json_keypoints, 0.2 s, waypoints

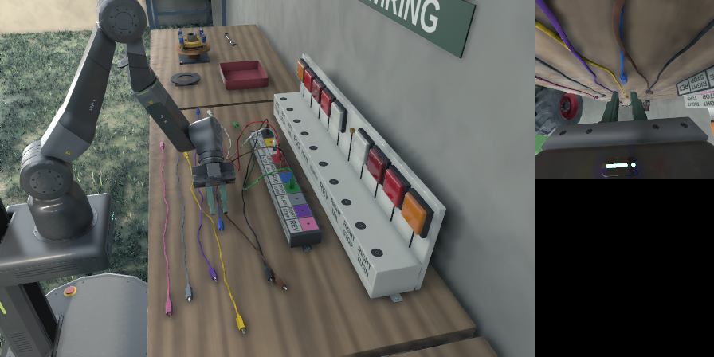R 476 -142 829, 0 -82 -57, 100 0 0, 20. Base. Camera 407 -982 1520, 19 79 -58, 97 -23 0
{"arm": {"points": [475.6, -43.4, 897.5, 455.4, -141.9, 829.0, 495.7, -142.0, 829.2]}, "base": [0.0, 0.0, 0.000]}

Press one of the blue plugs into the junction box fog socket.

{"arm": {"points": [477.0, -49.2, 883.7, 455.7, -147.1, 814.6, 496.0, -147.5, 814.6]}}
